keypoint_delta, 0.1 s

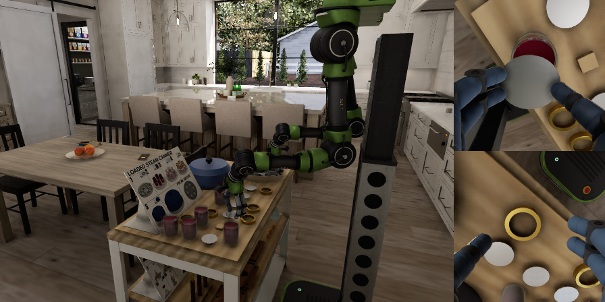R 258 566 1497, 1 100 -2, 38 -2 -92, 76, tips 0 -47 146, 12 46 147, -12 46 147. L 28 568 1035, 1 100 -2, -55 2 83, 44, tips 0 30 145, 12 -31 146, -12 -31 147. Base. Camera 1516, 0 29 96, 100 0 0

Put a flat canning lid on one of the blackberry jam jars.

R500500500498500504502500496t500500500i500500500m500500500 L494512497508498490492500514t500491498i500507499m500508499 B500500500
